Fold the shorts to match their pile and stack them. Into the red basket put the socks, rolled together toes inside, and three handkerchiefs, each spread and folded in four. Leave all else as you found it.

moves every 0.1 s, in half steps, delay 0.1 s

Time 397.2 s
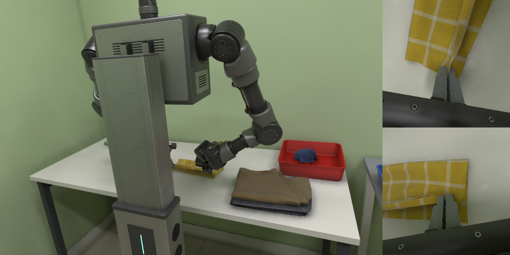C517 R512655551510578562594514469002e567584492 L462657576535587535463547420002e383566582

Re507470570
Re503468568
Re498468567
Re496466564
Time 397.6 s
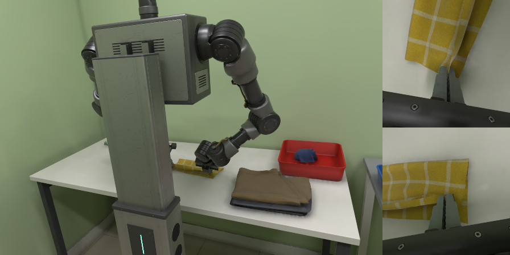C517 R512655551510577563594514469002e568578506 L462657576535587535463547420002e383566582

R501496502493498501500e515472537 L503494503
R502484506483492504500 L506480510496500501500
R505474512475490505500 L509468516493500504500
R507468515474488506500 L510464518493500504500
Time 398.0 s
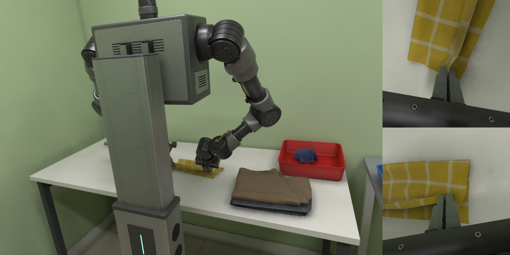C517 R512654551507582557595513470002e571573513 L462654577534588533463545419002e382566582

R509468516475488505500e532520408 L510466515493500504500
R509470514475488505500e501530421 L507470515493500504500
R507472515477488504500e473540434 L506472516493500504500
R511476509477488504500 L504474515493500504500
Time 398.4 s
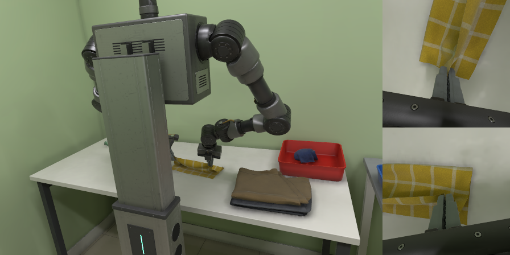C517 R513647555500591542597511476002e576578493 L464647581532590529462540417002e382561586

R515478511482480500500 L509474516493500504500
R514480514486470496500 L510478518493500504500
R514482520491462495500 L512482521493500504500
R512482521491460495500 L512484524493500504500
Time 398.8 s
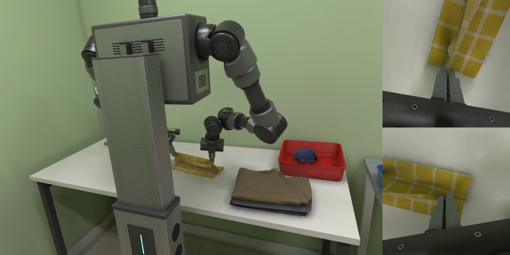C517 R515643558494595532599509493002e570582493 L466643584530592524461535415002e384559589

R512482521492460494500 L512484524493500504500
R511480519491462492500e515466568 L511482525493500504500
R514482517491462492500e525454573 L511482522493500504500
R515480518491460492500e528448573 L511480522493500504500
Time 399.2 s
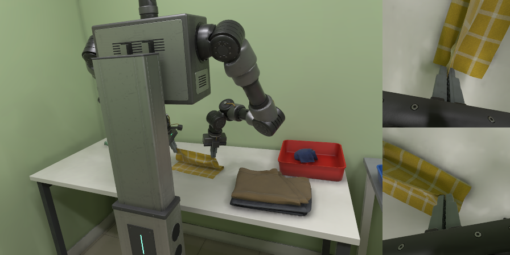C517 R517639561491596526599505516002e571579502 L468640588529594520461531413002e387557592

R515482518491460495500e526448565 L511482522493500504500
R514480520491460495500e523446564 L512482524493500504500
R513486518495462494500e522448554 L510488521494500505500
R510494515499464493500e519454541 L510494521495500504500
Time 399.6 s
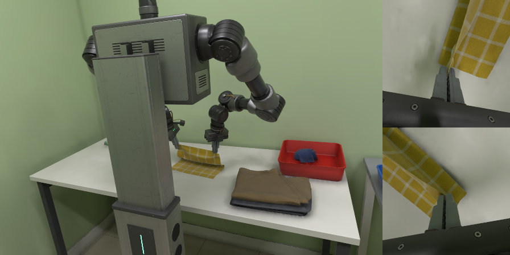C517 R520635566488598517590503544002e577566517 L471636593526595515460525412002e393553596

R512498514500464494500e519458531 L509498516495500504500
R512500514503464495500e519460529 L508498519496500501500
R512500514503464495500e515468524 L507498518496500501500
R510500515503464495500 L507500518496500501500
